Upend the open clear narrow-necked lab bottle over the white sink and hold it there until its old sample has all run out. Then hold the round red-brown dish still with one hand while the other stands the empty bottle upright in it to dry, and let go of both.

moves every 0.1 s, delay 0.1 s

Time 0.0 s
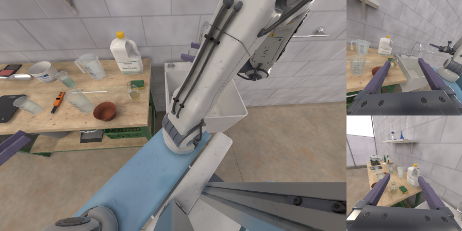C560 R508564363412507548548504588080e525502307 L392575283542507590583456465080e402507223

hold
R497503501
R493508503500499499500
R484518507499498497500
R475530512498497495500
R465541515497496493500
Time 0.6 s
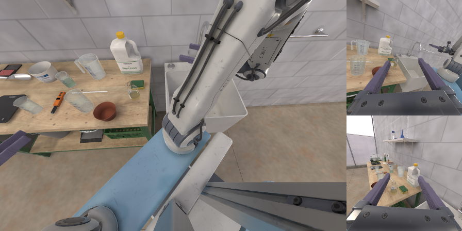C560 R506565364412507547548504588080e526503308 L392575283542507590583456465080e402507223

R459549516497495492500
R456553516496495491500
R454555515496494491500
R453556514496494490500
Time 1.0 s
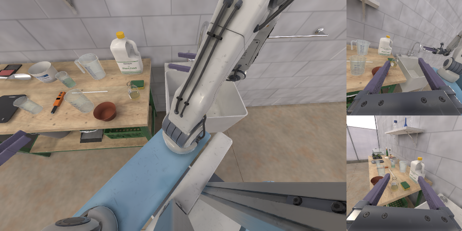C560 R494580369411516542543503590080e527505317 L392575283542507590583456465080e402507223

R453556512496495489500
R453556510496495489500
R453557508496495488500
R454557507496495488500
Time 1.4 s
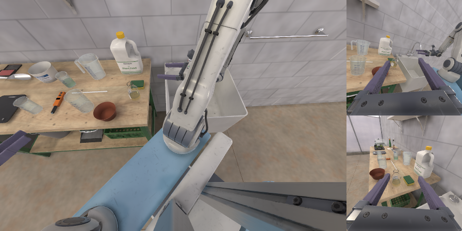C560 R479597374411527536538502592080e524511330 L392575283542507590583456465080e402507223

R454558505496495488500
R454558503497495487500
R454558502497495487500
R455556501497496487500
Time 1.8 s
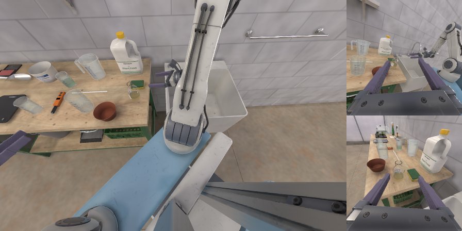C560 R464616376413540529533502594080e516518344 L392575283542507590583456465080e402507223

R457554500497496488500
R463545500498497489500
R472535499499498492500
R482522499499499495500
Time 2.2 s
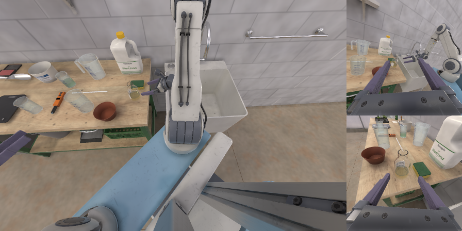C560 R451633376418552524528501596080e503527354 L392575283542507590583456465080e402507223

hold
hold
R499501500500500499500
hold
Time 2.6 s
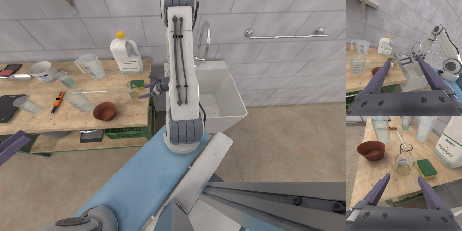C560 R446638376420555523527500596080e498530356 L392575283542507590583456465080e402507223

hold
hold
R495501501
R489504503
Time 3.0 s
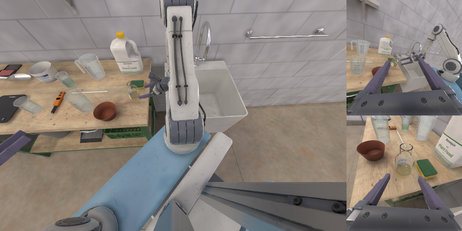C560 R446638376420556523527500596080e497529356 L392575283542507590583456465080e402507223

R478508506
R468511509
R462512511
R460511511
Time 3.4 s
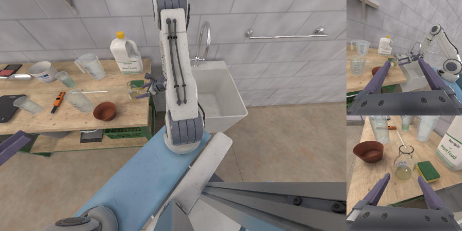C560 R439641378420556523527500596080e492531357 L392575283542507590583456465080e402507223

R464508510
R469505508
R476503507
R481502505
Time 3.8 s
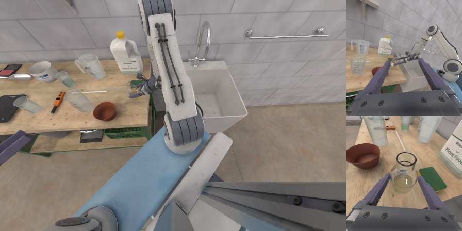C560 R428643381420556523527500596080e483535357 L392575283542507590583456465080e402507223

R488501503
hold
hold
R499500500500500500460
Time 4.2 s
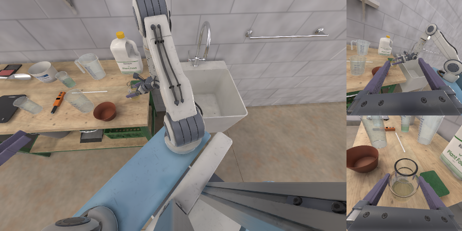C560 R424644382420556523527500596080e479536357 L392575283542507590583456465080e402507223

R500500500500500500460
R500500500500500500460
R500500500500500500490
R500500500500500500490
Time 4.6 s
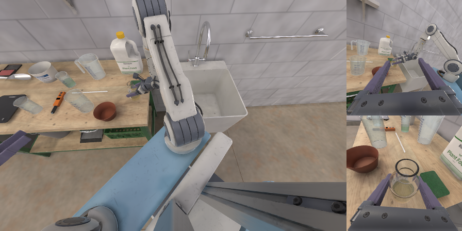C560 R424644382420556523527500596069e479536357 L392575283542507590583456465080e402507223

R500500500500500500490
hold
hold
hold
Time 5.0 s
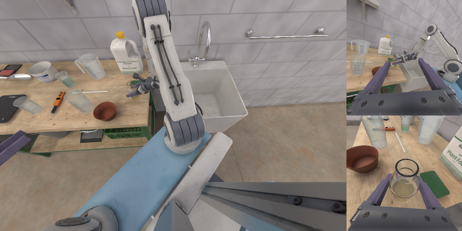C560 R424644382420556523527500596069e479536357 L392575283542507590583456465080e402507223

hold
R501494499
R503486496499500502500
R510475487496501505500
R519467478494502509500
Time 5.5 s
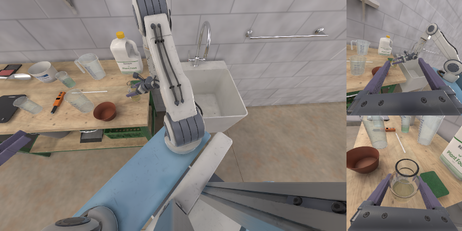C560 R424643382420556523527500596069e479535356 L392575283542507590583456465080e402507223

R529464475492503514500
R538465480492505518500
R544470494493507521500
R549475509495508522500
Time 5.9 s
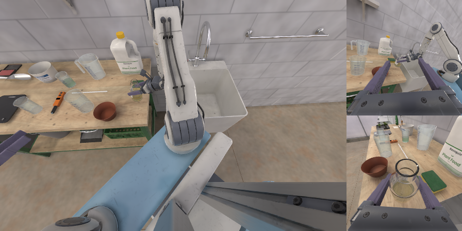C560 R434631375413545522530512594069e488529355 L392575283542507590583456465080e402507223

R553480522498510522500
R558483530499510522500
R561486532500511522500
R563489531500511522500
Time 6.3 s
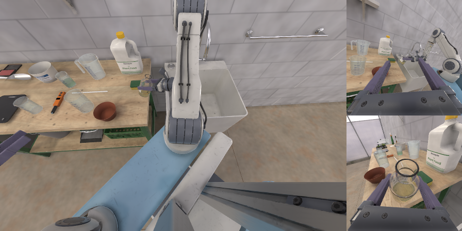C560 R450625381408524530535523591069e506535360 L392575283542507590583456465080e402507223

R563491526500511522500
R561491521500511522500
R560491517500511522500
R559491515500511522500
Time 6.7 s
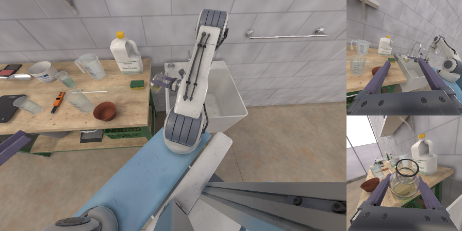C560 R470622389409502541539532586069e526546363 L392575283542507590583456465080e402507223

R561492516501511522500
R564493517501511522500
R566494517501511520500
R563495515502510519500
